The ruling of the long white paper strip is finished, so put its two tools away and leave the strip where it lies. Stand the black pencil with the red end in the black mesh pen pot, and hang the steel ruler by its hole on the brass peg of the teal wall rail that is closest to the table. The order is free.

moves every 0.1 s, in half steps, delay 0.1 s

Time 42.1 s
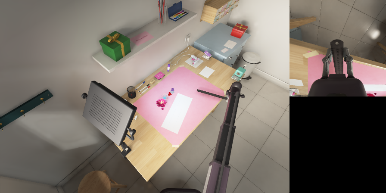C555 R682806454500600500461500408026e671758432

R500440500e500456500
R500442500e500456500
R500440500e500456500
R500442500e500456500
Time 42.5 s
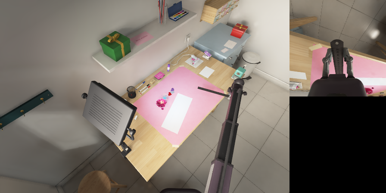C555 R682796454500600500461500408026e671748432

R500442500e500456500
R500440500e500456500
R500442500e500456500
R500442500e500456500
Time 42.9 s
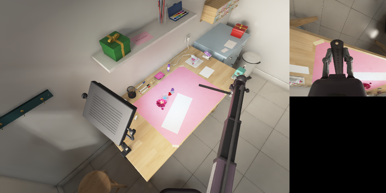C555 R682786454500600500461500408026e671738432

R500442500e500456500
R500442500e500456500
R500442500e501456498
R498442499e501456498
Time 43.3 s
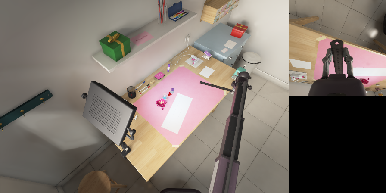C555 R682776454500600500461500408026e671728432

R498448499e501456498
R500460500e500460500
R500476500e500476500
R500492500
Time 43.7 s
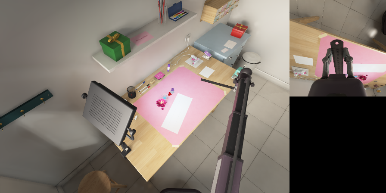C555 R682767454500600500461500408026e671719432

hold
hold
hold
R491498493500498500500
R475498483500494500500
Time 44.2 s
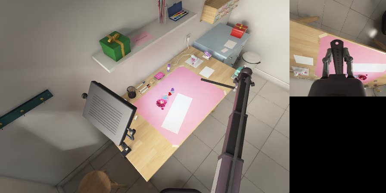C555 R682766454500600500461500408026e671718432

R452498467500488500500
R433500452500484500500
R419500441502480501500
R409500435500478503500
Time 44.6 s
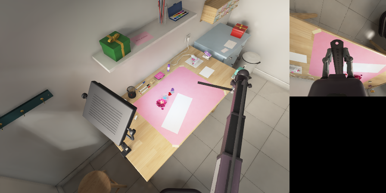C555 R673766447500600500469500405026e662717425

R404500434499476502500
R404500434500476500500
R404500434500476500500
R406500432499476502500
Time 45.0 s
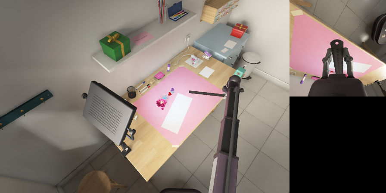C555 R653766434500600500486500401026e643717411

R406500432499476502500
R407500433500474500500
R406500435500474500500
R404500434499474502500
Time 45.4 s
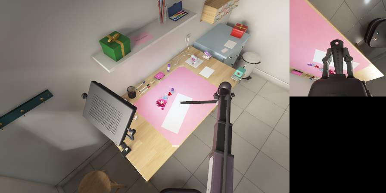C555 R633766419500600500504500400026e625717396

R404500434499472502500
R406500432500472503500
R407500433500472503500
R407500433500472500500
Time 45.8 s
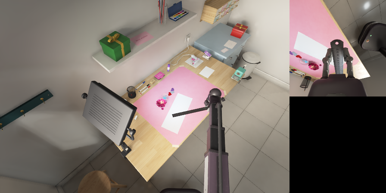C555 R615766407500600500522500402026e606717381

R404500434500470500500
R404500434499470502500
R407500433499470502500
R407500433499470502500
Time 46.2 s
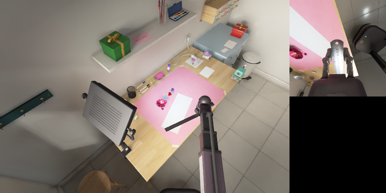C555 R592766391500600500545500411026e588717366

R404500434499470502500
R404500434499472502500
R407500433499476502500
R407500433502478501500
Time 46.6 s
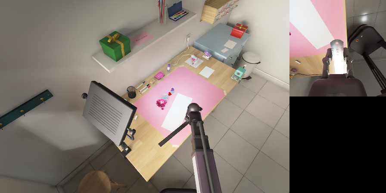C555 R571766376500600500564500423026e571717352

R404500434502480501500
R404500434499480502500
R404500434499478502500
R406500435499478502500
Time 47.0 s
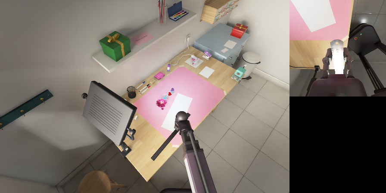C555 R551766362500600501575500434026e554717337

R407500433499478502500
R406500432499476502500
R404500434499474502500
R404500434499474502500
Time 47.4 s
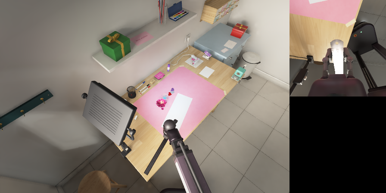C555 R533766350500600501584500446026e538717324

R404500434499474502500
R404500434499474502500
R404500434499474502500
R407500433499474502500
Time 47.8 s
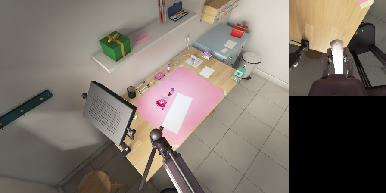C555 R510766333500600501594500466026e522717311

R410500430499474502500
R412500424499474502500
R414500421497472500500
R417500421499472502500
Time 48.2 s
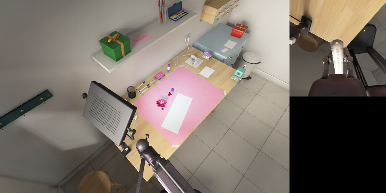C555 R491766318500600501599500485026e507717299

R415500430502474501500
R413500443506478502500
R402500465513480503500
R394498485519484505500
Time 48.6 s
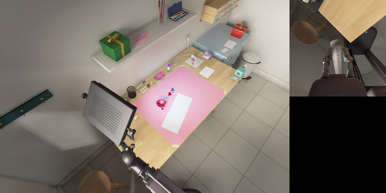C555 R473766303500600504600500504026e492717286

R392494503522486508500
R395492519525490507500
R402488539528494510500
R411484557531496512500
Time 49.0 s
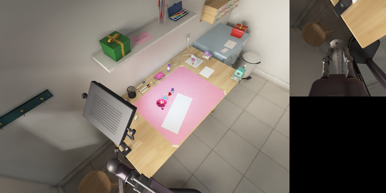C555 R451765303495598520599502515026e474717281

R419478569536498513500
R423472577537498514500
R422468578537498514500
R422464578536496516500
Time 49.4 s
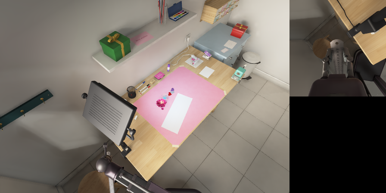C555 R433761316486589543598507518026e461718283

R420460574536496516500
R418456570536494516500
R418454565537490514500
R416452561536488513500
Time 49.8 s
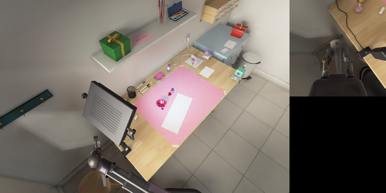C555 R415753331475573564596512524026e449718289

R412450555534488515500
R410448551534486515500
R411446544533484513500
R410446538533482513500
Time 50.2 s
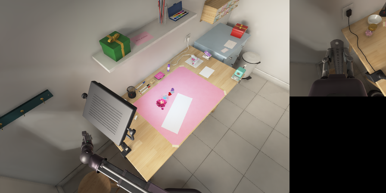C555 R399744342464555576593513534026e437718294

R407448530532478511500
R405448526531478509500
R404450521531476509500
R404454518528476507500
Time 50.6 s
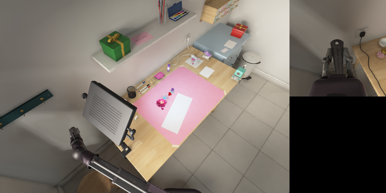C555 R377732350448530580585510552026e424718299

R407464517523478506500
R411470518519482505500
R421480522513488503500
R433486520509490502500
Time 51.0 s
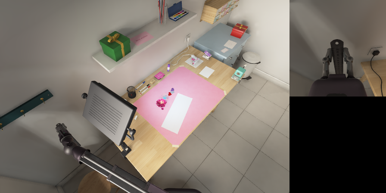C555 R357725353435514574575503566026e410718306

R452492515506494502500
R471494510
R486498504503498500500
hold
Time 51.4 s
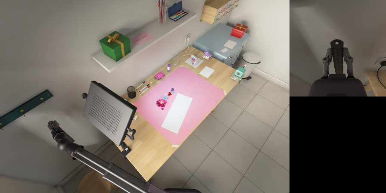C555 R346723357431510572572500569026e401718310

R502500501500500500500
hold
R500498500
R500492500e500492500
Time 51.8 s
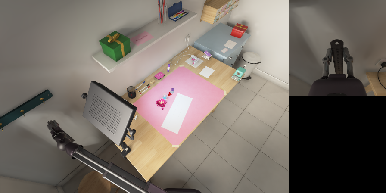C555 R345723357431510572572500569026e400718311

R500478500e500476500
R500460500e500464500
R500448500e500456500
R500440500e500454500
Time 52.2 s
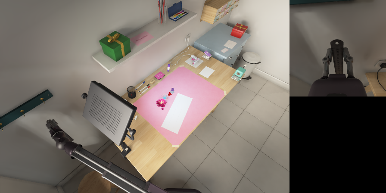C555 R345718357431510572572500569026e400713311

R500444500e500456500
R500448500e500456500
R500450500e500456500
R500450500e500456500
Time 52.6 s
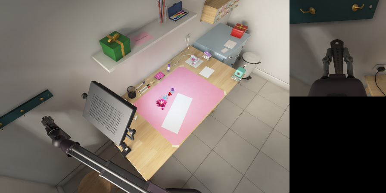C555 R345707357431508572572500569026e400703310

R500454500e500456500
R500464500e502458501
R502480501e502474501
hold
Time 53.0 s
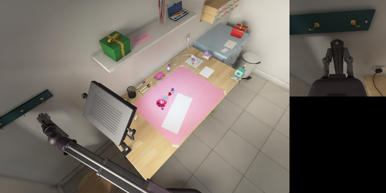C555 R345698357431510572572500569026e400693310

hold
hold
hold
R502496507
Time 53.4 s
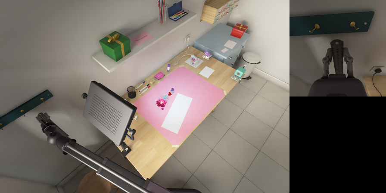C555 R345698357431510572572500569026e400693311

R506494515502500501500
R510490529505500504500
R516488538505500507500
R518488545505500507500
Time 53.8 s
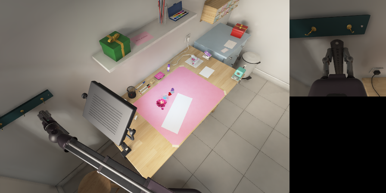C555 R346696360431509572572500569026e401692313

R517488547506500505500
R510490539506500505500
R503494531
R498496519
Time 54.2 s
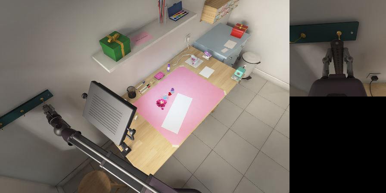C555 R349694370431503572572500569026e404692321

R495496509
R498498503
hold
hold
R499502502
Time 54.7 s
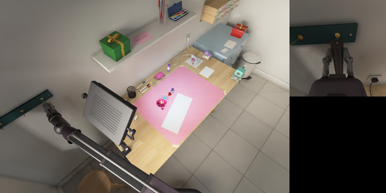C555 R349694372431502572572500569026e403692324

R496504505498500499500
R495504506
R496502505
R496502505498500499500
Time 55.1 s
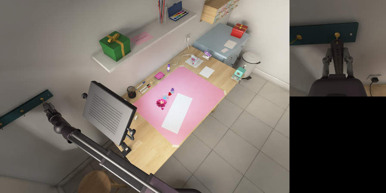C555 R348694373431504572572500569026e403692325

R495504503
R493504505
R496504505498500499500
R496504505
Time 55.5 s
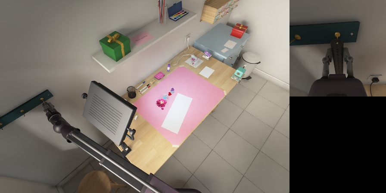C555 R347695374431505572572500569026e402692326

R496502505498498499500
R495502506498500499500
R494502508
R494500508
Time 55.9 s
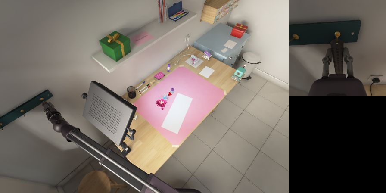C555 R346696375430506572572500570026e401693327

R493500509
R493500509
R492500507
R493500505
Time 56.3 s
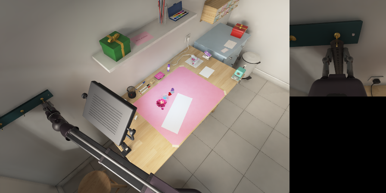C555 R345696376431506572572500569026e399693328

R496500505498500499500
hold
hold
hold
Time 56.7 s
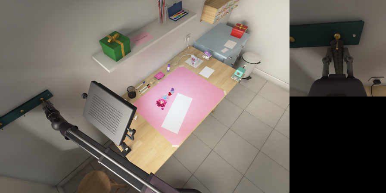C555 R343696377431507572572500569026e398692329

R500500500500500500513
hold
hold
hold
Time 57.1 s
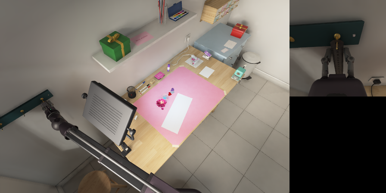C555 R343696377431507572572500569035e398692329

R501500498
R507500495
R516500487500500500504
R524500476
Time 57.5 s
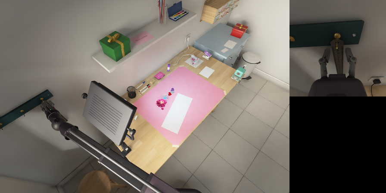C555 R344696377431507572572500569039e398692329

R536500468500500500512
R547500461
R558498457502500501518
R564498452
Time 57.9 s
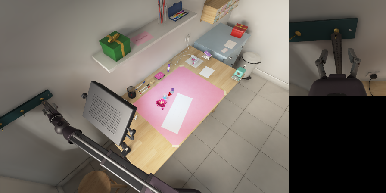C555 R351696370431507572572500569053e406692323

R568500450500498500513
R564502452
R554500461500500500500
R537500473
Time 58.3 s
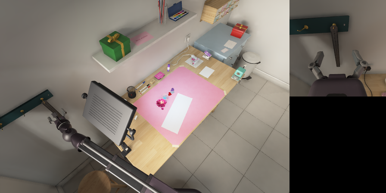C555 R365696360430507571571500570070e420692312

R520500485
hold
hold
hold
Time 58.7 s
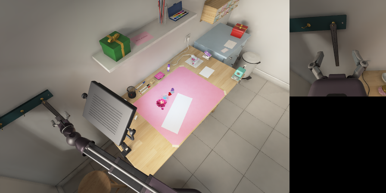C555 R371696356430507571572500570070e426692308

R502500501
hold
hold
R502500501
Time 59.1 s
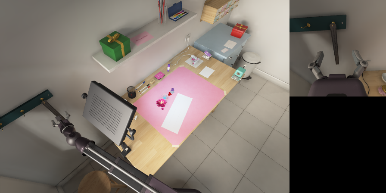C555 R371696356430507572572500570070e426692309

hold
hold
hold
hold
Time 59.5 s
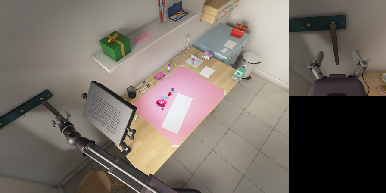C555 R371696356430507572572500570070e426692309

hold
hold
hold
hold
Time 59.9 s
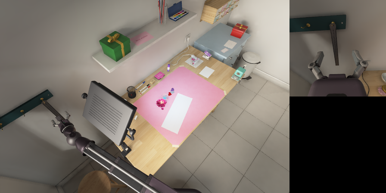C555 R371696356430507572572500570070e426692309

hold
hold
hold
hold
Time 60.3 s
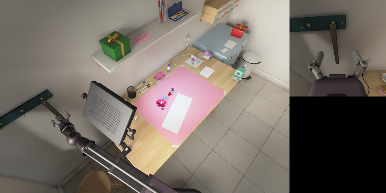C555 R371696356430507572572500570070e426692309

hold
hold
hold
hold
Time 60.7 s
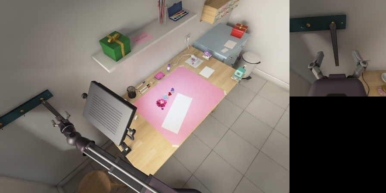C555 R371696356430507572572500570070e426692309

hold
hold
hold
hold
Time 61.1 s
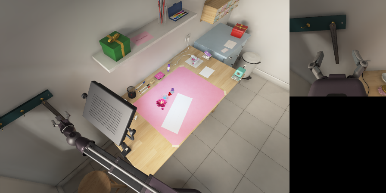C555 R371696356430507572572500570070e426692309

hold
hold
hold
hold
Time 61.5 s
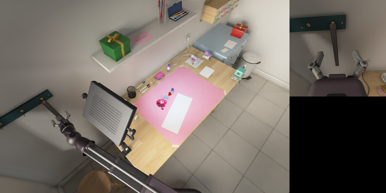C555 R371696356430507572572500570070e426692309

hold
hold
hold
hold
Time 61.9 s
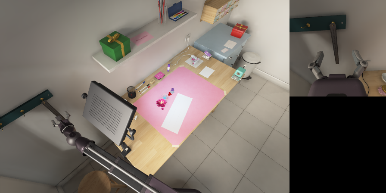C555 R371696356430507572572500570070e426692309

hold
hold
hold
hold
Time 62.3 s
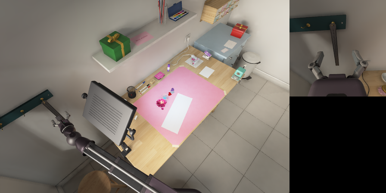C555 R371696356430507572572500570070e426692309

done
